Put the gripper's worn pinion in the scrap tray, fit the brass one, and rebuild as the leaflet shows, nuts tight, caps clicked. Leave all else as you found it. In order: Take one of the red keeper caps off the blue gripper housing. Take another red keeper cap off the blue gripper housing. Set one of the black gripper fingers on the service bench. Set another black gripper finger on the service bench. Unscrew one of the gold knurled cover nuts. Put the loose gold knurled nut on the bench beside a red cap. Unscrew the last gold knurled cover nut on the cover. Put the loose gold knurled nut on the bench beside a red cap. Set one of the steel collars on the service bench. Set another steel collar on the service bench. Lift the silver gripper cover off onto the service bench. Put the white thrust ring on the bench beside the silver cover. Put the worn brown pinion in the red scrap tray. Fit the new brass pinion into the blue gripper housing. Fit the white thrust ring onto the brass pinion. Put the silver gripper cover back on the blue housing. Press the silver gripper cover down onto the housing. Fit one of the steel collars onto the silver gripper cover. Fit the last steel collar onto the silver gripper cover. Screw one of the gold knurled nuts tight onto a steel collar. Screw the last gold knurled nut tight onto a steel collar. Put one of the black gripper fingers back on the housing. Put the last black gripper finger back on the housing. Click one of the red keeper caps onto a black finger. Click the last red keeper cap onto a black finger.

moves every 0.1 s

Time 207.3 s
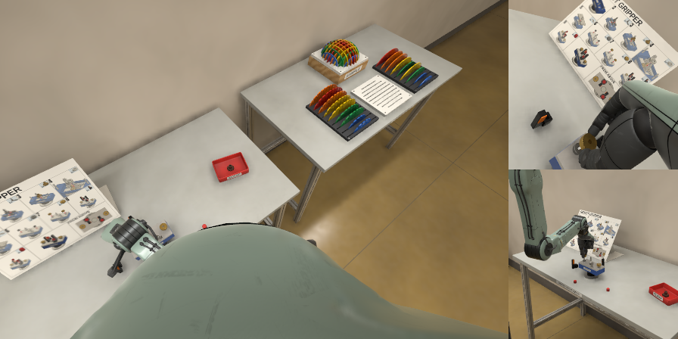C558 R388713304500600501410500543011t519535648i521576650m508554576r487552567e489662248

R500504500
R500504500
R501503500
R501504500
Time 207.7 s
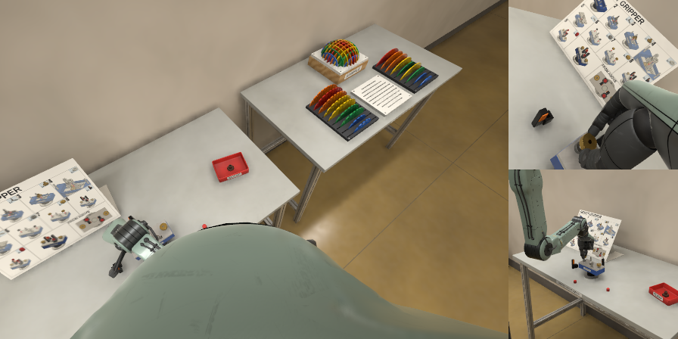C558 R388715304501600501410500543011t519535648i521576650m508554576r487552567e489662248

R500505500
R500504500
R500504500
R500503500
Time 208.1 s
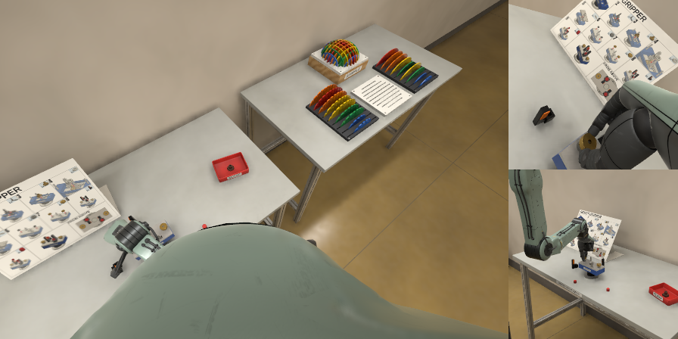C558 R389717304501600501410500543011t519535649i521576650m508554576r487552567e490662248

hold
hold
Rt501504499i501497499
R498500497t500499500i500499500
R494502488i500501500
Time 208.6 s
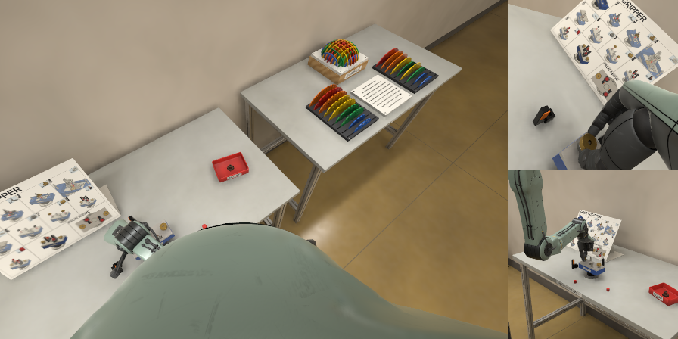C558 R388717303501600501410500543013t519534649i521576650m508554576r487552567e490662247

R491503480499500501500
R501502483t500499500i499502500m500500501r500500501
R514500495i499503500m500501504r500498505
R522500516m500498508r500499506
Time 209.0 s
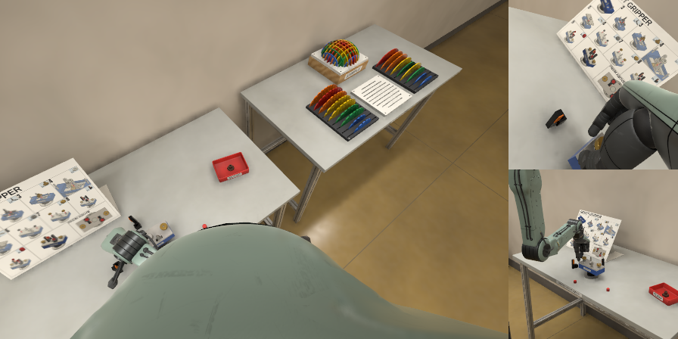C558 R389718298500600500410500543014t519533649i520578650m508555577r487551569e493662245

R520500533m500498510r500499506
R502501536i499495499r500499506
R480502522i500490498m500500503r500498505
R469500494i500497500m499500502
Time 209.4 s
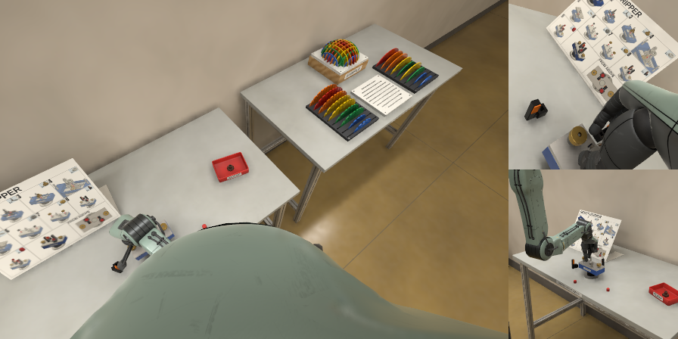C558 R388718309499600499410500543015t519533649i520580650m509552587r487549577e487661249

R475499469i500499500m499500502r500499502
R499499465t507503500
R521499475t517511500m500500502r500500501
R529500504t508508499
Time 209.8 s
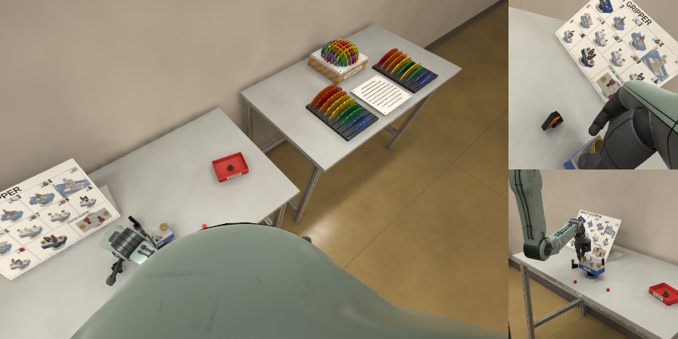C558 R388718299500600501410500543015t519531649i520579650m508552588r487548579e492662246

R523500530t501502500r500500501
R502501537t498500500i499496499
R480502523i500489498
R470500494i500497499
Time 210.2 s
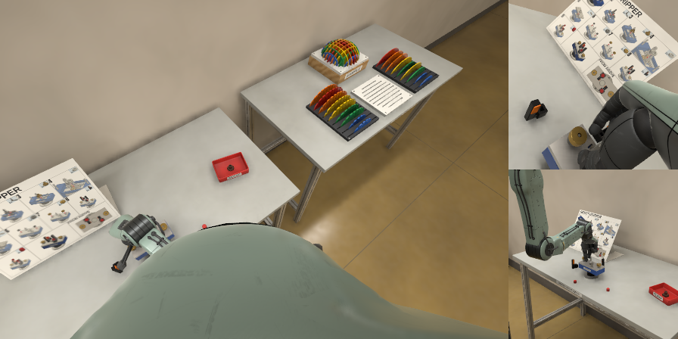C558 R388718309499600499410500543014t520533648i520580650m508552589r487548580e487661249

R476499469i500499500
R499499464i500501500
R520498475t517511501
R529500505
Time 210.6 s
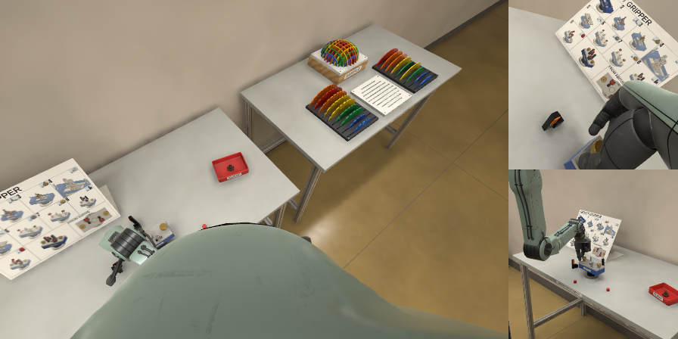C558 R388718299500600501410500543015t519532649i521580650m508552589r487548580e492662246

R524501530t501502500
R502502536t499500500
R480502522t498499500i500489499
R470499494i500497500
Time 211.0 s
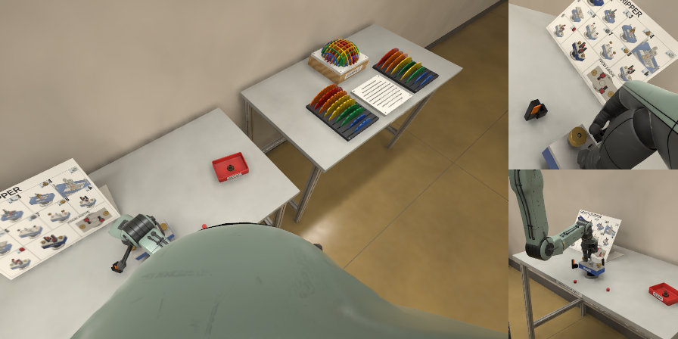C558 R388718309499600499410500543014t520533649i521580650m508552589r487548580e487661249

R476499469
R499499465i500501500
R521499475t517511500
R529501504t507508499
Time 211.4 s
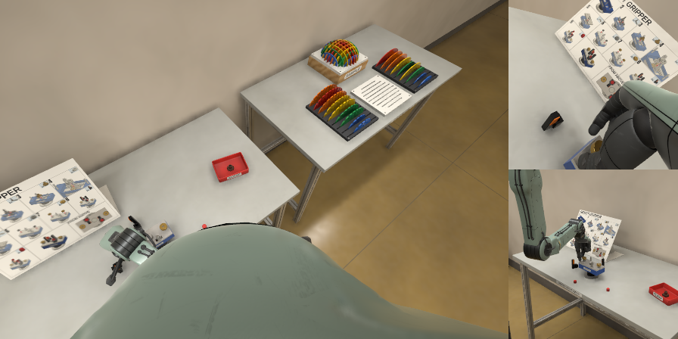C558 R388718299500600501410500543016t519531649i521580650m508552589r487548580e492662246

R524501530t501502499
R502501536
R480502523t498499500i499489498
R470499494i500497500
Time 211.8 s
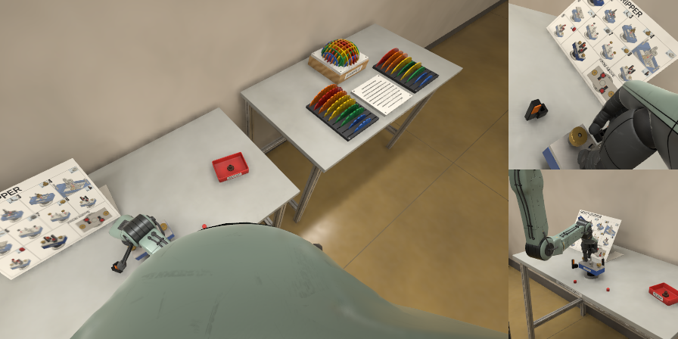C558 R388719309499600499410500543014t520533648i521580650m508552589r487548580e487661249

R476499469
R499499465
R520499475t517511501
R529500504
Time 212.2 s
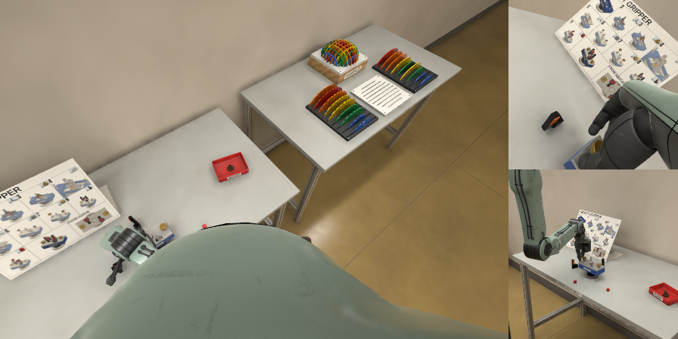C558 R388718299500600501410500543015t519531649i521580650m508552589r487548580e492662246

R524501530t501502500
R502502537t499500500
R480502523t498499500i499489498
R470499494i500497499
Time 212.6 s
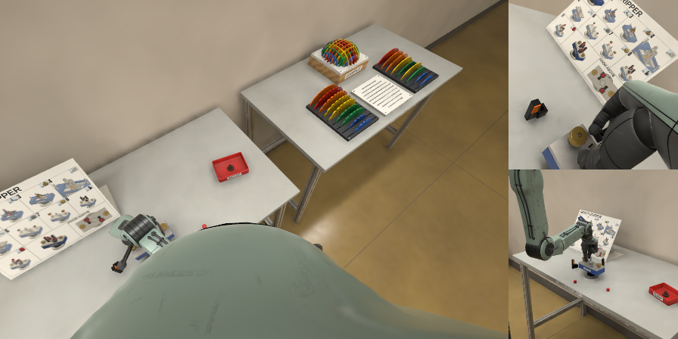C558 R388719309499600499410500543014t520533649i521580650m508552589r487548580e487661249

R476499469i499500500
R500499464i500501500
R521498475t517511500
R529500505t507508499
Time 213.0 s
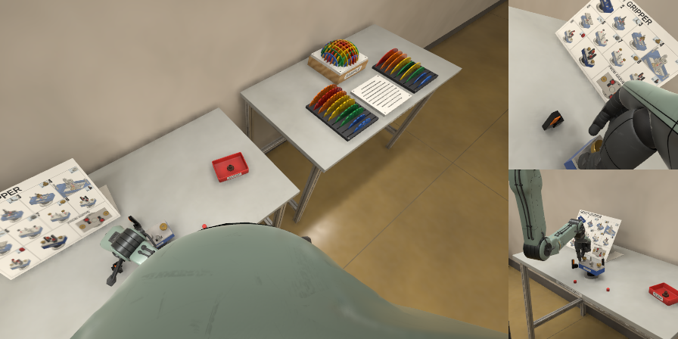C558 R388718299500600501410500543016t519531649i520579650m508552589r487548580e492662246

R526501529t501502499
R518502528
R510502511t498499500i500488498
Ri500495499
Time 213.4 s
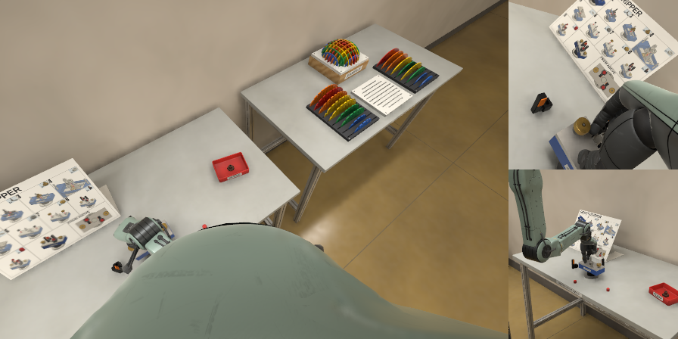C558 R395719306499600500410500543014t520533648i520580650m508552589r487548580e493662245

Ri500499500
hold
hold
R484501509i500501500
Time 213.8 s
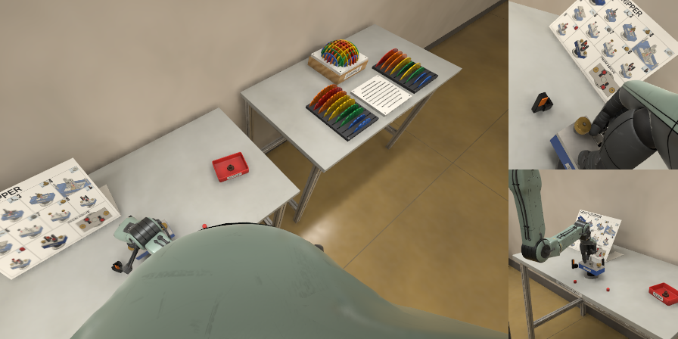C558 R395719307500600500410500543014t520533648i521579650m508552589r487548580e493662246

R469500512
R467499493
R476500470
R500499466
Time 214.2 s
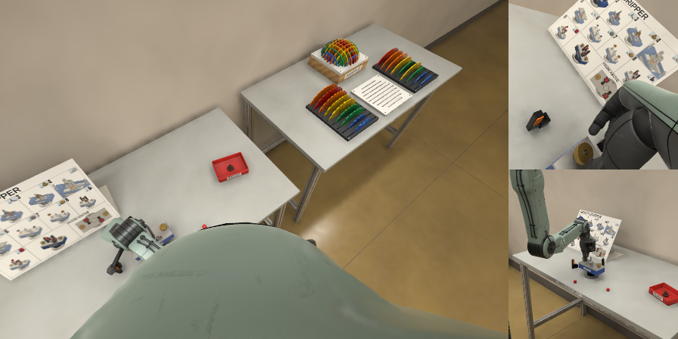C558 R384719303501600500410501543025t506522648i521580650m508552589r487548580e486661249

R521498476t517513500
R529500504
R524501529t501502500
R502502536t498499500
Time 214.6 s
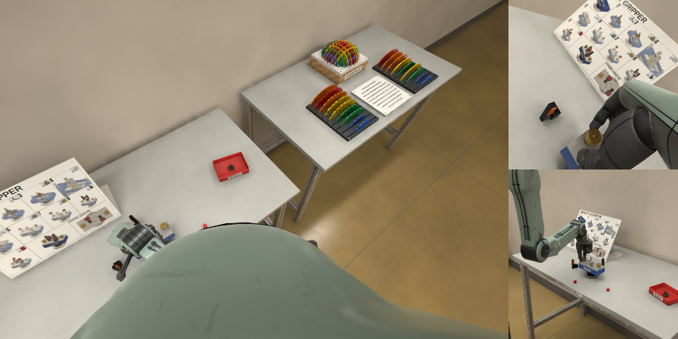C558 R391718303499600501410499543018t522534648i521589651m508552589r487548580e493662247

R480502523i500489498
R470499494i500497500
R476499468
R500499464
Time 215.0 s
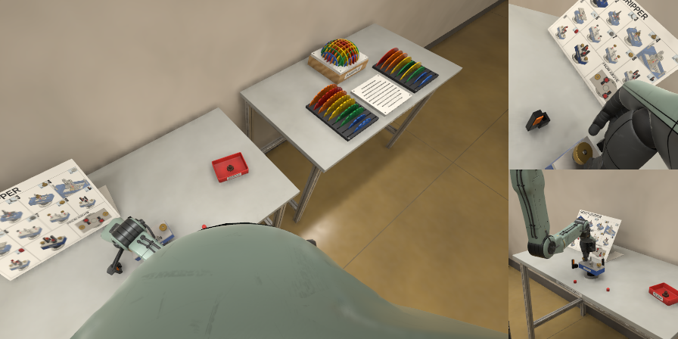C558 R384719303501600500410501543024t505522648i521579650m508552589r487548580e486661249

R521499475t517512501
R529501505
R524501531t501502500
R502501536
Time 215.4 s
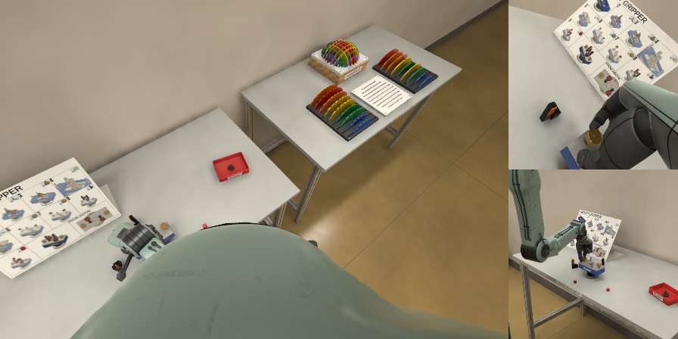C558 R393718305499600501410499543017t522534649i521588651m508552589r487548580e493662247

R480502522t498499500i499490498
R470499494i500498499
R476499469
R499499465
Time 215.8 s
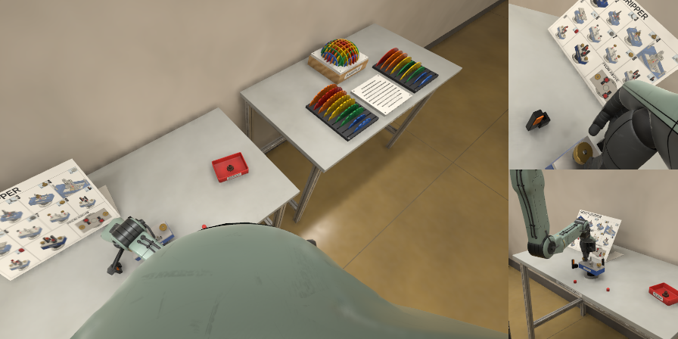C558 R384719303501600500410501543024t505523649i521579650m508552589r487548580e486661249

R521499475t517511500
R529500504t507508499
R524501530t501502500
R503501536t498500500
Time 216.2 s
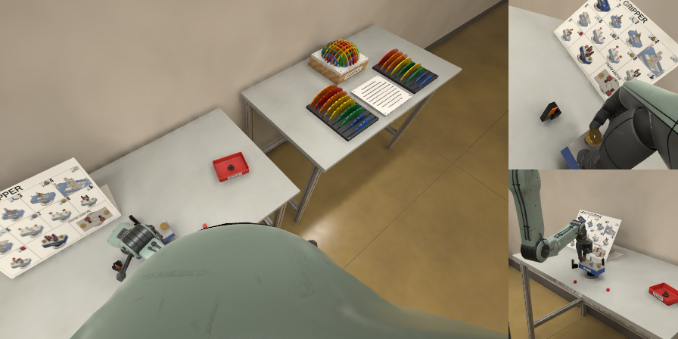C558 R392718305499600501410499543017t521534649i521588651m508552589r487548580e493662247

R481502523t498499500i499490499
R470499495
R476499469i500499500
R499499464
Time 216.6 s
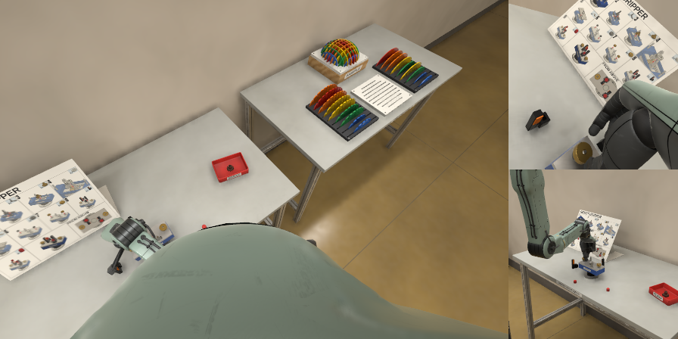C558 R384719303501600500410501543023t505523648i520579650m508552589r487548580e486661249

R521499475t517511500i500501500
R529500504
R524501530t501502500
R502502537t499500500
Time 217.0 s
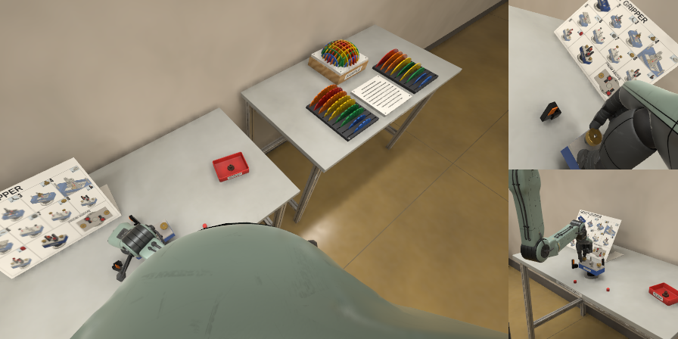C558 R392719305499600501410499543018t521534648i520589651m508552589r487548580e493662247

R480502523t498499500i500489498
R470499494i500497500
R476499468
R500499464i500501500
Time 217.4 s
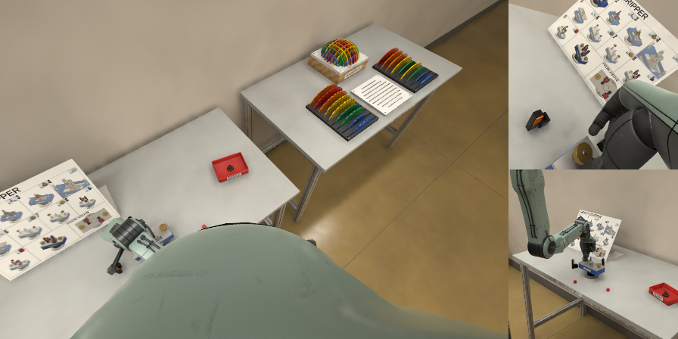C558 R384719303501600500410501543024t505523648i520579650m508552589r487548580e486661249

R521499475t518511501
R529501505t508508500
R524501530t501502500
R502501536t498500500
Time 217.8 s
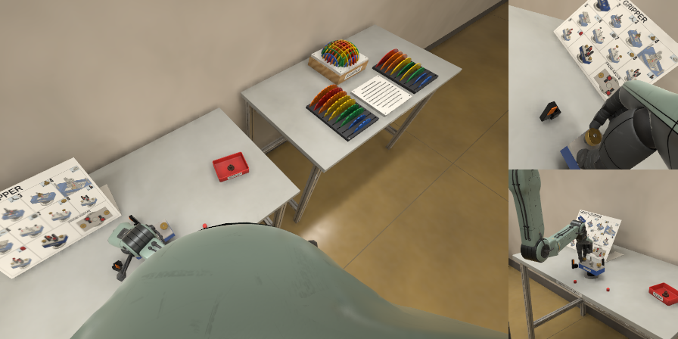C558 R392719305499600501410499543018t522534649i521589651m508552589r487548580e493662247

R480502522i499489499
R470499494i500497500
R476499469
R493499468
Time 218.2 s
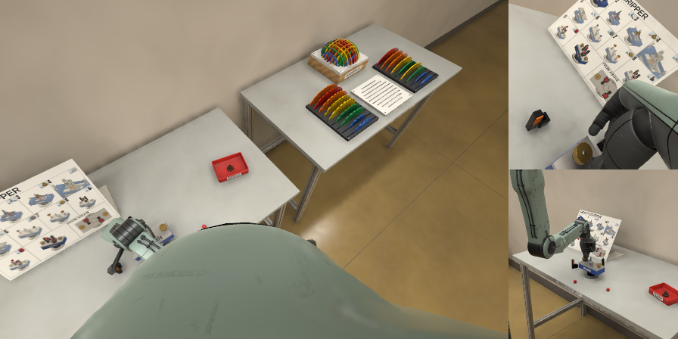C558 R384719304501600500410500543022t502525648i521579650m508552589r487548580e486661249

R509499479t519509501
R512498499t515513499
R510499514t503503499i499501500
R506500514t499500500
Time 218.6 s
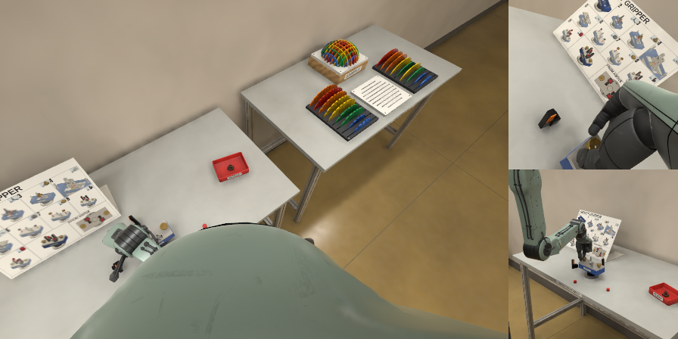C558 R388718303500600500410499543012t523535648i521579650m508552589r487548580e490662248

R503500506t497498500
Rt496500500
hold
hold
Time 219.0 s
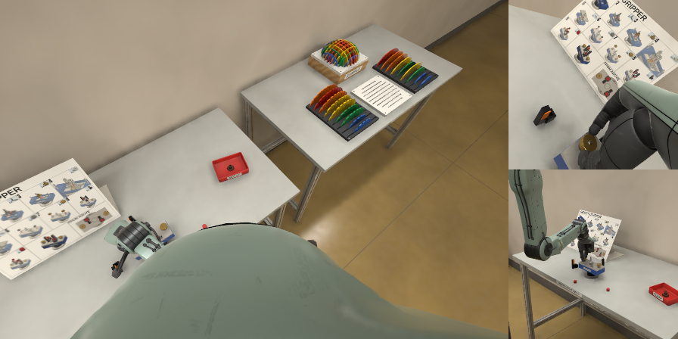C558 R388718304500600500410500543015t519533649i520580650m508552589r487548580e490662248

Rt501500500
Rt501503500i501496500
Rt501505500i501495500
Rt500501500i501495500
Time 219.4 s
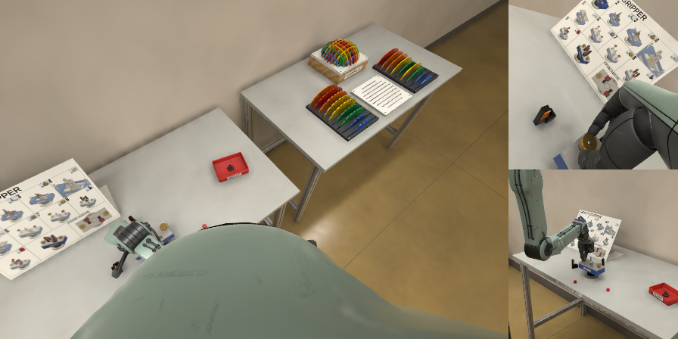C558 R388718303500600500410500543012t519534649i521577650m508552589r487548580e490662247

Rt500499500i500495500
Rt500503499i500497499
Rt501508498i501494498m500500497r500500498
Rt501509498i501494498m500500496r500500496
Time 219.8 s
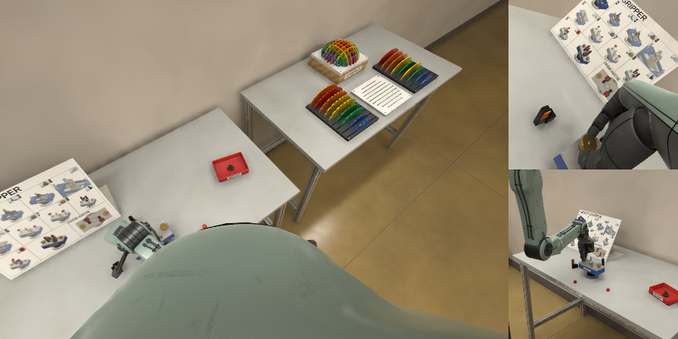C558 R388718304500600500410500543011t519534649i521575650m508552589r487548579e490662247

Rt501507499i501496499
R500500500500504500500m500500496r500500496
R500500500500512500500i500495499m500500496r500500497
R500500500500517500500m500500496r500500497
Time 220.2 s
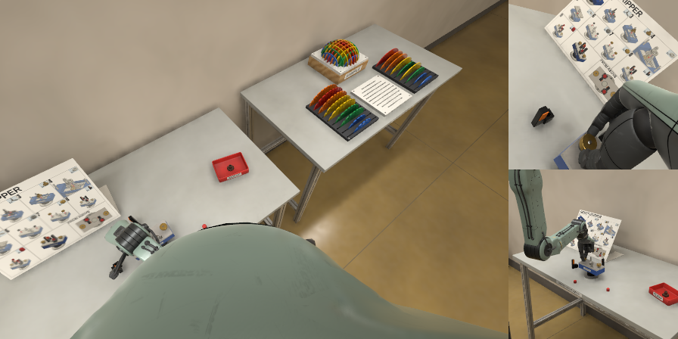C558 R388719304500600500414500551011t519534649i521576650m508553584r487548574e490662247

R500500500500518500500m500500496r500501497
R500500500500518500500t503507498m500500496r500501497
R500500499500518500500t504508498i501493498r500501497
R499500499501514500500t504509498i501493498m500501497r500501497
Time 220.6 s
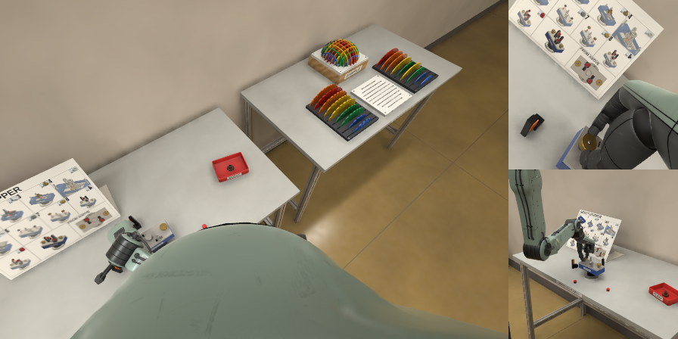C558 R388719304499600500431500572010t517535648i521575650m508553579r487549571e490662246

R499500500501507499500t504510498i501491497
Rm500501498r500501498
R499500500500500500500t504511498r500502499
hold
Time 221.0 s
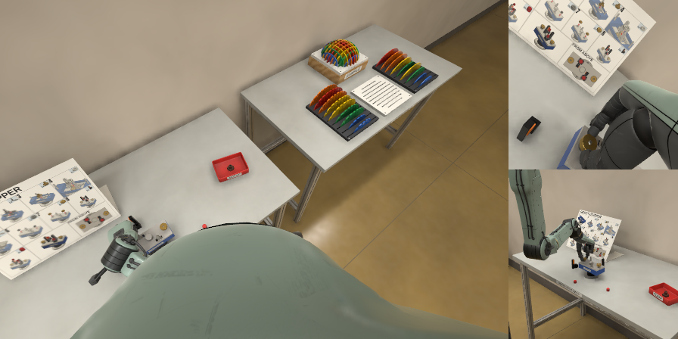C558 R388719304500600500436500577011t518534648i521574650m508554576r487551568e489662246

Rm500500499
Rt502505499i500496499
Rt500499500i500499500m500500501r500499500
R500500500500499500500i500501500m500500501
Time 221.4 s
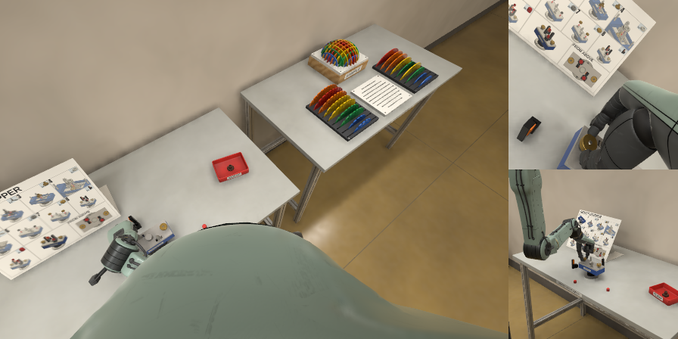C558 R388719304500600500435500576012t517534649i521575650m508554576r487552568e489662246

R500499500t500499500
R500496500i500501500
R500492500500501500500t500499500i500501500
R499487498t500498500i499502500
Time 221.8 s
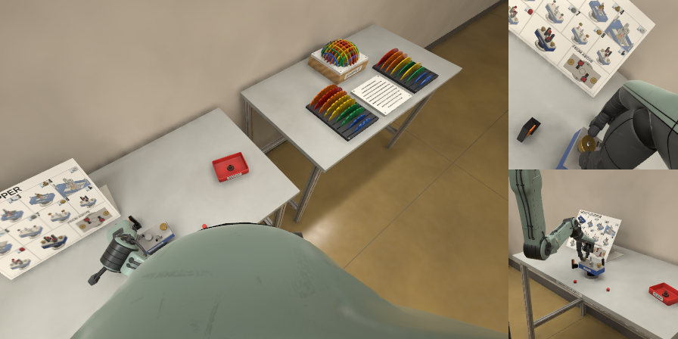C558 R388717304500600500435500576014t517532649i521576650m508554577r487551568e489662246

R498480496t501498500i500503500m500499502r500499502
R491481489500501500500t501499500m500498505r500498506
R481488477501503501500t502500500i500502500m500499504r500497508
R476500470502505501500m500500509r500498507
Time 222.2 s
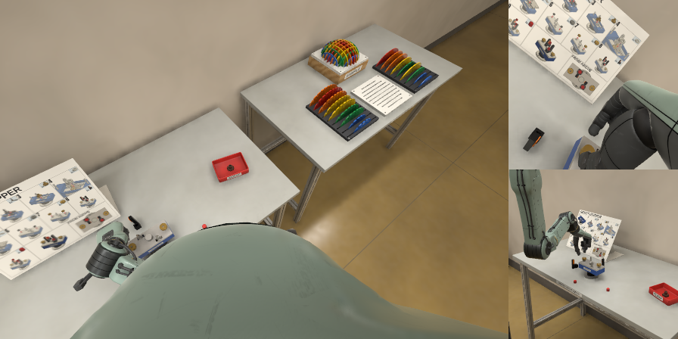C558 R384710298499600501437498578016t518531649i521580650m508552581r487549573e487661246

R477513471502506501500i499501500r500500506
R483521479501505501500
R492522490501503501500m500500503
R498516498500502501500r500500501
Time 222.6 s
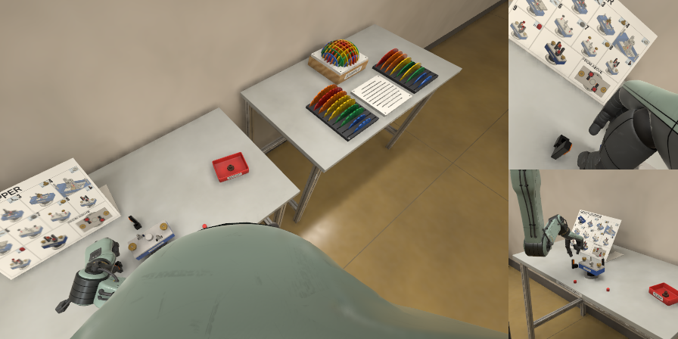C558 R377717289498600504443495582016t519531649i520581650m508552588r487549579e483661246

R501507500
hold
hold
Rm499500501
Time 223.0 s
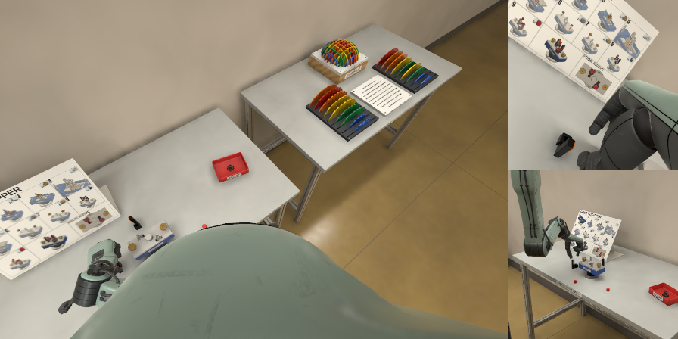C558 R377719289497600504444496583016t519531649i520581650m508552589r487548579e483661245

hold
R499501500t500502500i500499500
R495507497t500505500i500495500
R490513495t500505500
